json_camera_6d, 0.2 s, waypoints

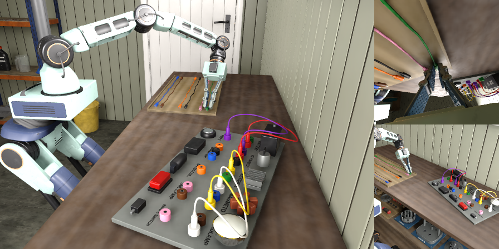R 90 -87 1221, -20 95 -25, 95 13 -28, 10. Base. Camera 446, 0 -91 -40
{"arm": {"position": [0.090, -0.087, 1.221], "rotation": [0.234, 0.292, 0.927, 0.951, 0.131, -0.282], "gripper": 0.010}, "base": [0.000, 0.000, 0.000]}

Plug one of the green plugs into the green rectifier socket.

{"arm": {"position": [0.089, -0.093, 1.217], "rotation": [0.234, 0.276, 0.932, 0.951, 0.136, -0.279], "gripper": 0.000}, "base": [0.000, 0.000, 0.000]}
